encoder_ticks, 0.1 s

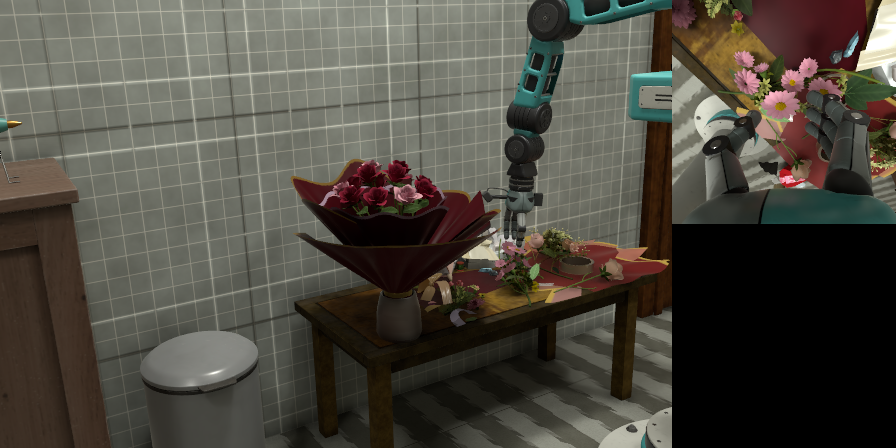R joints -15 92 81 -2 4 48, 471 136 132, 4 5 -100, 85 -53 1, 47, tips 0 -32 121, 19 30 123, 0 30 123, -19 30 123. Camera -714 1235 604, 86 -43 -25, -46 -89 -6
1873,3096,2970,2023,2091,2591,47,0,-32,121,19,30,123,0,30,123,-19,30,123

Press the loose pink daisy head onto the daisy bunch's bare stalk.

1881,3099,2959,2023,2099,2584,27,0,-21,122,19,20,123,0,20,123,-19,20,123
